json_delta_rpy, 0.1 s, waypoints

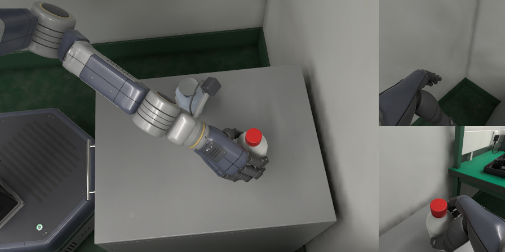R 381 -615 130, 61 -17 -78, -26 -97 0, 57, tips 15 11 124, 21 83 125, 4 83 125, -13 78 121, -28 79 109. L 399 -2 272, 21 -45 -87, -92 -39 -2, 96, tips 15 12 123, 21 -106 124, 4 -106 125, -13 -107 122, -28 -104 102. Camera 83 -750 952, 28 30 -91, 64 -76 -5

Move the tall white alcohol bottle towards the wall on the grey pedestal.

{"right": {"position": {"x": 0.0, "y": -0.2, "z": 0.9}, "rotation": {"roll": -0.1, "pitch": 0.2, "yaw": -0.1}, "grip": 0.44, "thumb": {"thumb_x": 0.9, "thumb_y": 21.5, "thumb_z": -3.0}, "index": {"index_x": -0.6, "index_y": -13.8, "index_z": -1.2}, "middle": {"middle_x": -0.1, "middle_y": -8.7, "middle_z": -1.3}, "ring": {"ring_x": 0.2, "ring_y": -1.8, "ring_z": -0.3}, "little": {"little_x": 0.1, "little_y": -0.2, "little_z": 0.0}}, "left": {"position": {"x": 0.0, "y": 0.4, "z": -0.2}, "rotation": {"roll": 0.0, "pitch": -0.1, "yaw": 0.0}}}
